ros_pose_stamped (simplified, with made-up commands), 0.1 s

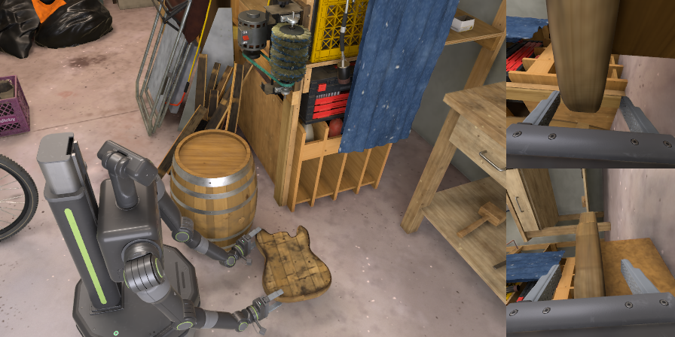R 603 -122 178, 94 33 1, 1 1 -100, 89. L 591 242 172, 85 52 4, 2 4 -100, 89. Camera 223 -1012 1815, 19 72 -67, 98 -22 4
right_pose: {position: {x: 0.6031, y: -0.1216, z: 0.1778}, orientation: {x: -0.572, y: 0.407, z: -0.410, w: 0.582}}
right_gripper: {position: 0.0890}
left_pose: {position: {x: 0.5914, y: 0.2417, z: 0.1719}, orientation: {x: -0.601, y: 0.344, z: -0.345, w: 0.633}}
left_gripper: {position: 0.0890}

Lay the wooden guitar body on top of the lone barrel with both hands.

right_pose: {position: {x: 0.6147, y: -0.1128, z: 0.1789}, orientation: {x: -0.568, y: 0.418, z: -0.420, w: 0.572}}
right_gripper: {position: 0.0660}
left_pose: {position: {x: 0.6069, y: 0.2294, z: 0.1760}, orientation: {x: -0.600, y: 0.362, z: -0.365, w: 0.613}}
left_gripper: {position: 0.0660}
